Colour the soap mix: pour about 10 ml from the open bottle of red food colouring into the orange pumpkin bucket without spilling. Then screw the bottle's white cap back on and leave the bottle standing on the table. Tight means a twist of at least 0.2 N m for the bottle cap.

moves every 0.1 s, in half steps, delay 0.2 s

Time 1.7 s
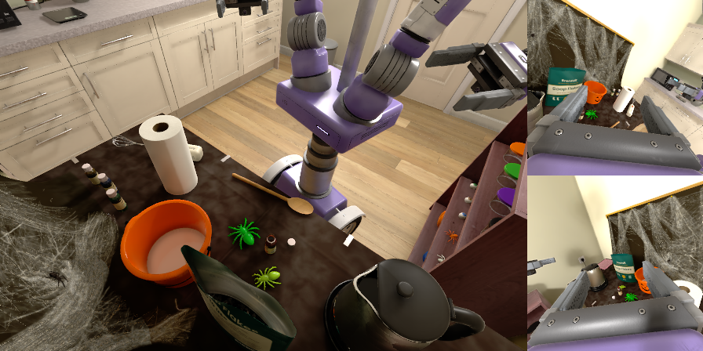C548 R487544417502507400400507498094e529509528 L576550349401507486484475596094e619506419

hold
R499504496
R496510487
R494520470
R492534453501500501500
R490548436504500502500
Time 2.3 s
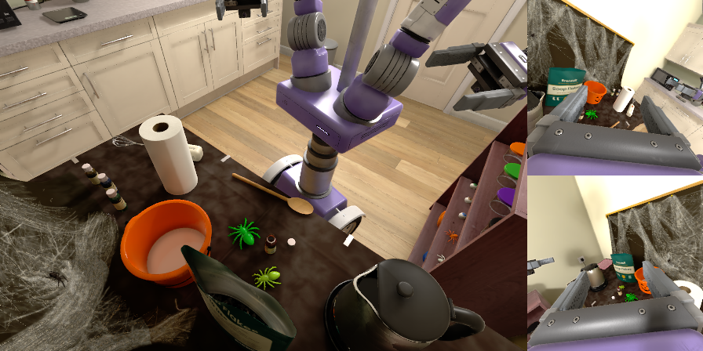C548 R486546413502507400400507498094e526508524 L576550349401507486484475596094e619506419

R490560425506500500500
R493572419507500502500
R499578419508500503500
R506580424508500503500
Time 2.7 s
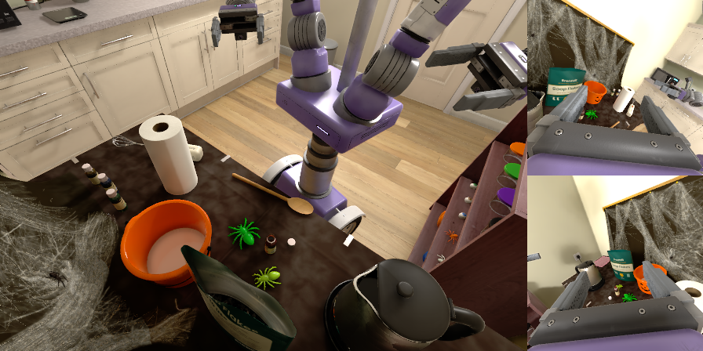C548 R484559398503511401400506498094e514504504 L575550349401507486484475596094e619506419

R511582427507500502500
R514584430507500502500
R519588433507500502464
R523588437506500503500
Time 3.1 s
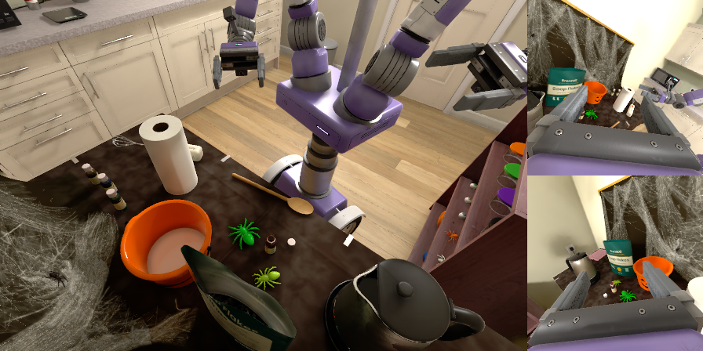C548 R485575383503516401400505498094e506506486 L576550349401507485484475596094e619506419

R526590440508500503500
R529590443508500503500e498546398
R532590446507500502500
R533592447507500502500
